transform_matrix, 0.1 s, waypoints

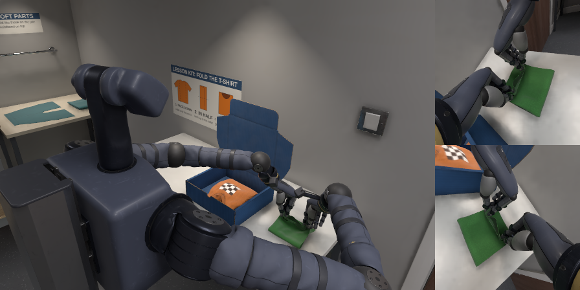R 579 -237 864, -12 8 -99, 82 57 -5, 0, tips 12 48 123, 22 52 126, 1 50 127, -13 47 122, -27 49 109. L 578 -146 864, -12 -7 -99, -75 66 4, 0, tips 14 -42 125, 22 -51 126, 2 -48 126, -13 -47 122, -28 -49 109. Base. Camera -213 -516 1549, 67 59 -44, 67 -75 1
right matrix: -0.560 0.820 -0.118 0.579 0.817 0.570 0.082 -0.237 0.135 -0.050 -0.990 0.864; gripper: 0.000; thumb: 0.012 0.048 0.123; index: 0.022 0.052 0.126; middle: 0.001 0.050 0.127; ring: -0.013 0.047 0.122; little: -0.027 0.049 0.109
left matrix: -0.646 -0.754 -0.119 0.578 -0.752 0.656 -0.069 -0.146 0.131 0.045 -0.990 0.864; gripper: 0.000; thumb: 0.014 -0.042 0.125; index: 0.022 -0.051 0.126; middle: 0.002 -0.048 0.126; ring: -0.013 -0.047 0.122; little: -0.028 -0.049 0.109
base: 0.000 0.000 0.000

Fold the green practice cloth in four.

right matrix: -0.558 0.819 -0.135 0.591 0.818 0.570 0.080 -0.237 0.142 -0.066 -0.988 0.859; thumb: 0.020 0.078 0.106; index: 0.019 0.030 0.116; middle: 0.005 0.038 0.120
left matrix: -0.643 -0.753 -0.138 0.589 -0.754 0.654 -0.058 -0.146 0.134 0.067 -0.989 0.859; thumb: 0.020 -0.077 0.105; index: 0.019 -0.030 0.116; middle: 0.005 -0.037 0.120; little: -0.028 -0.050 0.109
base: 0.000 0.000 0.001
